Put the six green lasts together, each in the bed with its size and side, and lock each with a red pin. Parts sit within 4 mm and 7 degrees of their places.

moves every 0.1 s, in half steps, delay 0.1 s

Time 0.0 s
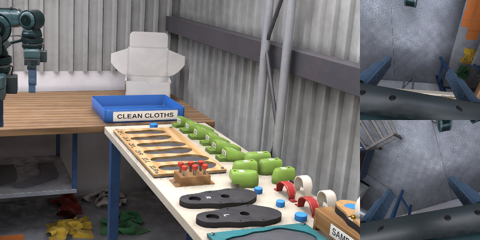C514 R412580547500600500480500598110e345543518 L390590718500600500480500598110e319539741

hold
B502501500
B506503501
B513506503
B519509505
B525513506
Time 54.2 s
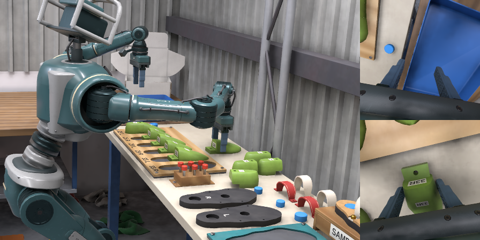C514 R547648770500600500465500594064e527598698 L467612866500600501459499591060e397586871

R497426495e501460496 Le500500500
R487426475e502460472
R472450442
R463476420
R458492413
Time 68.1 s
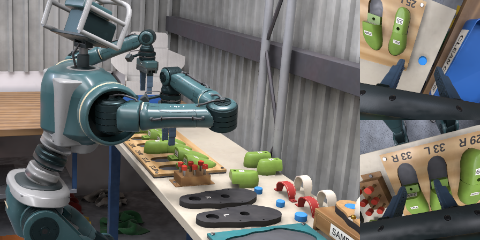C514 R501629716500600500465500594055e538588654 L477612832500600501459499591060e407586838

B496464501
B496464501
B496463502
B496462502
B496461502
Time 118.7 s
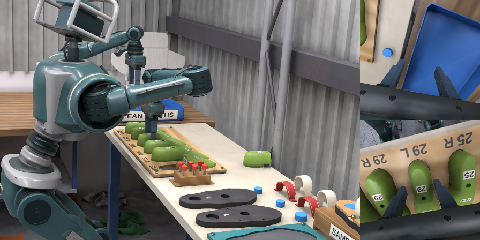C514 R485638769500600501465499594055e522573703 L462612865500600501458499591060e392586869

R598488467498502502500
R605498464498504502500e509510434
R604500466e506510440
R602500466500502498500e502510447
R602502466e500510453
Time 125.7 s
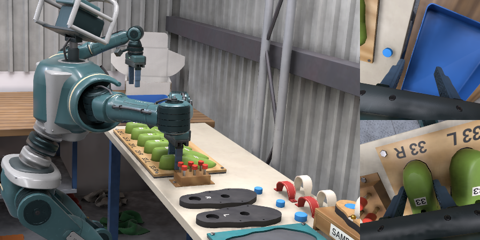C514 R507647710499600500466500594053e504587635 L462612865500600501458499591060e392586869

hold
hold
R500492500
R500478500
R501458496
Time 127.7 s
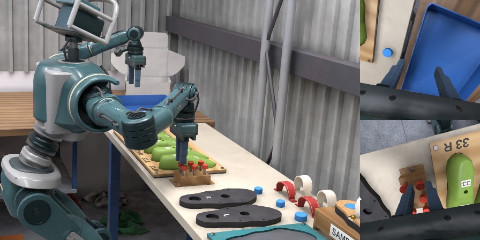C514 R512636687500600500466500594024e482593618 L462612865500600501458499591060e392586869

R500514498
hold
hold
R500500500500500500476
hold
hold
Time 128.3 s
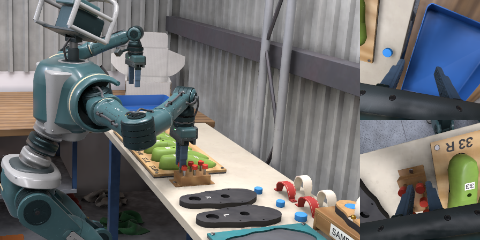C514 R512638687500600500466500594019e482593618 L462612865500600501458499591060e392586869

hold
R500498500
R500486500
R500466502
R500438502
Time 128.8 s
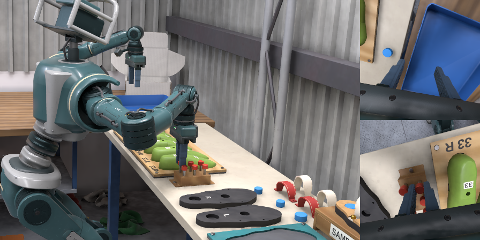C514 R512636687500600500466500594017e482593618 L462612865500600501458499591060e392586869

R496420507
R487428538
R478452569e565454548
R471476590
R467492599
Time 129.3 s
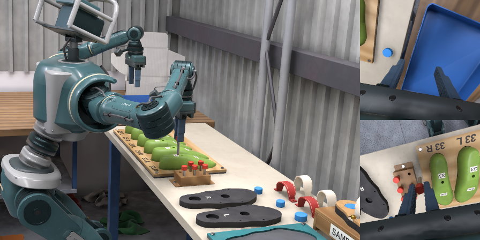C514 R509620697501600500466500594017e492586625 L462612865500600501458499591060e392586869

R464502603
R464502603e565450595
R465500601e555452603
R466500603e547456609
R466502603e537462615
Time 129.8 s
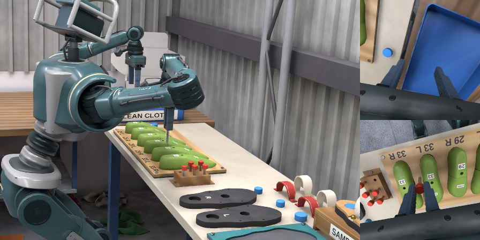C514 R500619725501600499466501594017e512572649 L462612865500600501458499591060e392586869

R466502603500500500500e528466619
R466502603e518472619
R466500605
R466500603
R466500605
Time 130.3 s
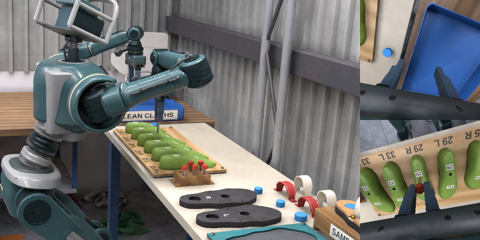C514 R491620754501600499466501594017e519563682 L462612865500600501458499591060e393586869

R466500603
R467502601e475492601
R469502602
R468500604
R466500605
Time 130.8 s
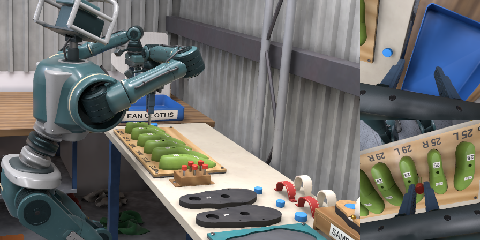C514 R482620782500600499466501594017e514560712 L462612865500600501458499591060e393586869

R468500604
R470506596e446512582
R472514588e446514574
R481516565e459516552
R491514541
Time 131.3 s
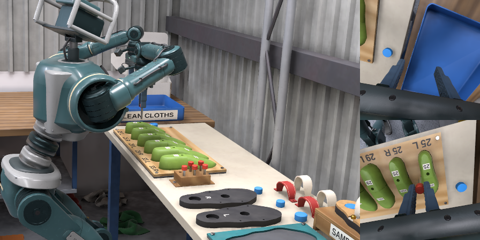C514 R473622808500600499466501594017e501564737 L462611865500600501458499591060e392586869

R498508518
R501502504
hold
hold
R498506498
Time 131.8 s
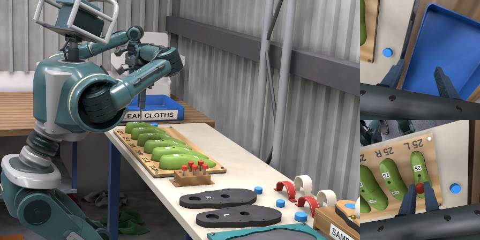C514 R473623812501600500466501594017e498566741 L462612865500600501458499591060e392586869

R497510495
R498514498
R500518500
R500526500
R500534500
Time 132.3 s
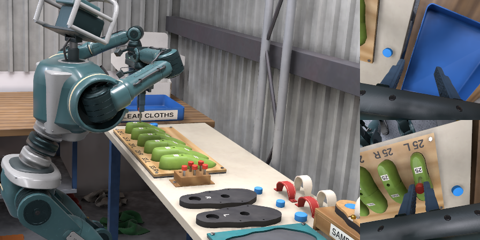C514 R472627811500600500466501594017e499567741 L462612865500600501458499591060e392586869

R500540500
R500540500
R500532500
R500522500
R500510500500500498500
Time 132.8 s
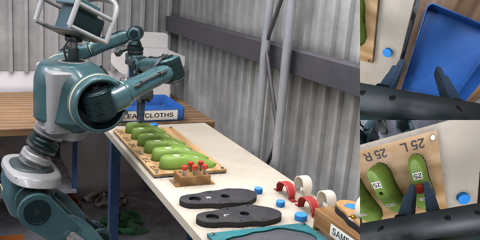C514 R472637811500600500466500594017e500572742 L462612865500600501458499591060e392586869

R500502500
hold
hold
R500500500500500500510
R500500500500500500508
hold
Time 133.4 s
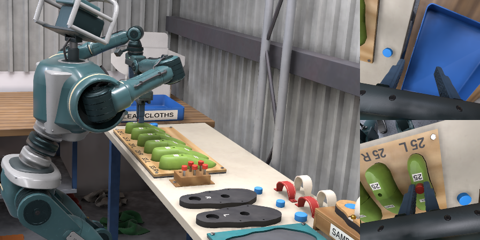C514 R472638811501600500466501594017e500573742 L462612865500600501458499591060e392586869

hold
R500492498
R501478496e499482494
R509470477e511474480
R522472448e536474451
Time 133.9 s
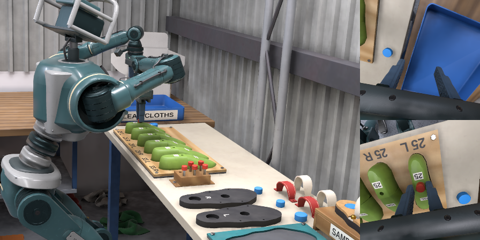C514 R472635811501600500466500594025e500571742 L462612865500600501458499591060e392586869

R534480422e553478430
R539492408e556484418
R540498405500500502500e553488412
R541500401e548492406
R541502401e543496403
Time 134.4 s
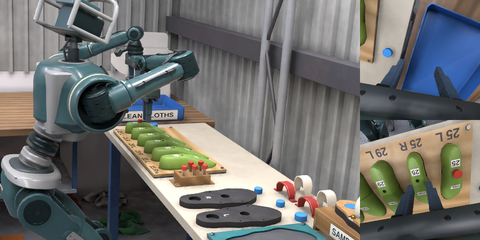C514 R481631790501600501465500594025e512565722 L462612865500600501458499591060e392586869

R543502401e535498401
R543502401e527500398
R541502403
R541500401
R541500403
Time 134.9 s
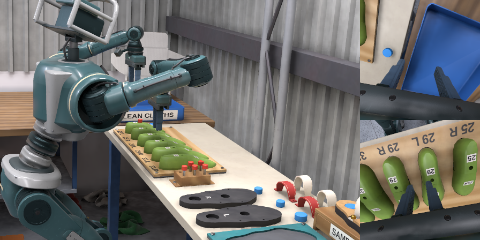C514 R491631762500600501466499594025e521565693 L462612865500600501458499591060e392586869

R543502403
R543502401e485518384
R541500403e475520384
R541500403e466526388
R543500401
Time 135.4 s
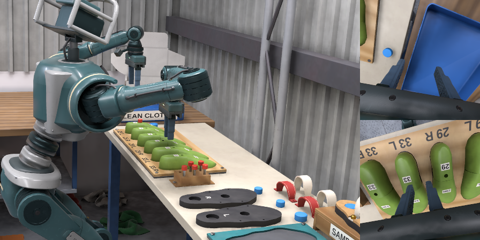C514 R502631735500600501466499594025e517570661 L462612865500600501458499591060e392586869

R540500405500500502500
R541500403
R541500403
R540504405
R540508407
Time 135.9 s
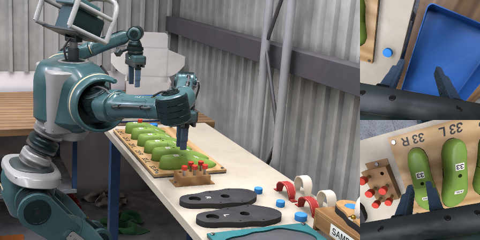C514 R513631708499600501466499594025e502582633 L462612865500600501458499591060e392586869

R534508424
R524508448
R514506474
R507502489
R500500498
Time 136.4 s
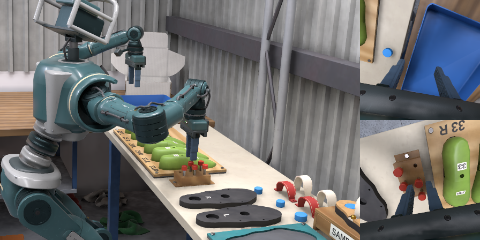C514 R520633690500600501466499594025e489590622 L462612865500600501458499591060e392586869

hold
hold
R498510500
R498518502
R498522502
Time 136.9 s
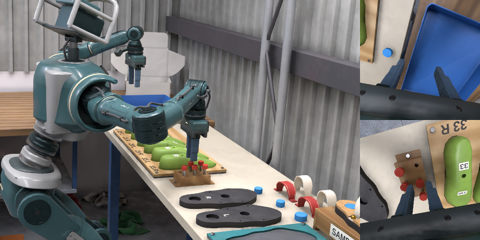C514 R520634690500600500466500594025e489590622 L462612865500600501458499591060e392586869

R500522500
R500514498
R500506500
hold
R500500500500500500475
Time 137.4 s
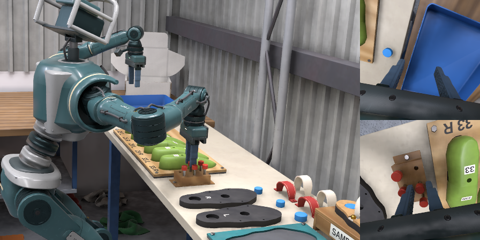C514 R520638690500600500466500594025e488591622 L462612865500600501458499591060e392586869

hold
hold
hold
R500496500
R500484500
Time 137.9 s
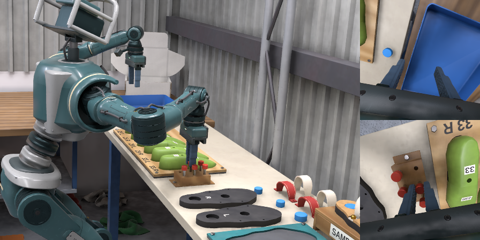C514 R520638690500600500466500594017e488591622 L462612865500600501458499591060e392586869

R500468500
R500440502
R496418507
R483428537e533462528
R472454569
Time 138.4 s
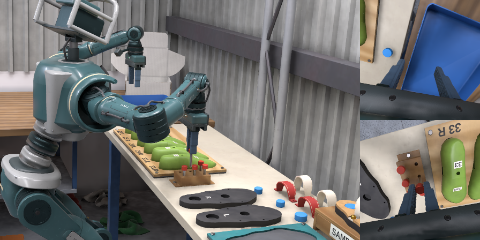C514 R519626690500600500466500594017e490588623 L462612865500600501458499591060e392586869

R463476590
R459494597
R458500601
R458502601
R458502603e547450599
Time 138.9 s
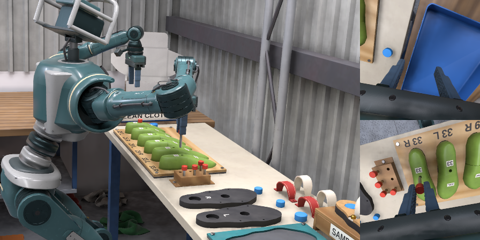C514 R510619714500600499466500594017e506574640 L462612865500600501458499591060e393586869

R458500601e538452605
R458500603e530458611
R458502603
R458500603500500500500
R458500603
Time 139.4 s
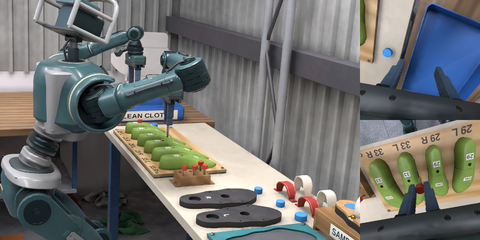C514 R499619743500600499466500594017e517562670 L462612865500600501458499591060e392586869

R458500601
R458500601e486484608
R458500603e477486608
R458502601e472494604
R461508598e470504598
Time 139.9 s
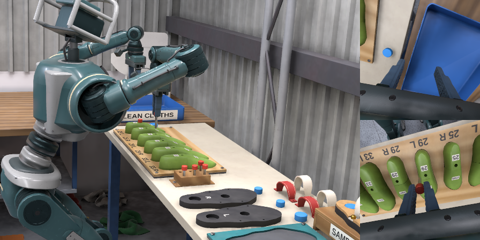C514 R488619771500600499466501594017e516557702 L462612865500600501458499591060e393586869

R468512587e470510586
R475514564e476510560
R485514538
R496508516
R501502504
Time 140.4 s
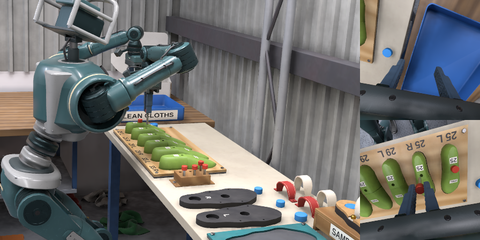C514 R480623791500600499466501594017e509559722 L462612865500600501458499591060e392586869

hold
hold
R498506498502498498500
R497512495
R497516495502500500500
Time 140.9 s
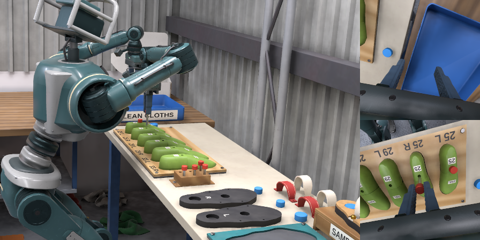C514 R480624791500600501465500594017e509559722 L462612865500600501458499591060e393586869

R498518500
R500528500
R500536500
R500540500
R500540500
